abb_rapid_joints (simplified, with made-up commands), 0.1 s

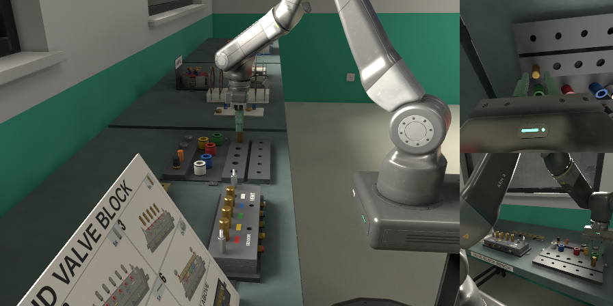R joints 27 43 81 0 55 -27, 499 -300 892, 0 0 -100, 0 100 0, 31. Torso joints 432. Base. Camera 413 902 1316, 9 -91 -40, -100 -9 -1
MoveAbsJ [27.3,43.1,81.5,-0.1,55.2,-27.0], v10, fine, tool0;
g_MoveTo 31.4;
Set_torso [432.4];
Set_base [0.0,0.0,0.0];

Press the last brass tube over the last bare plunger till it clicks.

MoveAbsJ [27.3,44.5,82.0,-0.1,53.3,-27.0], v150, fine, tool0;
Set_base [0.0,0.1,0.0];
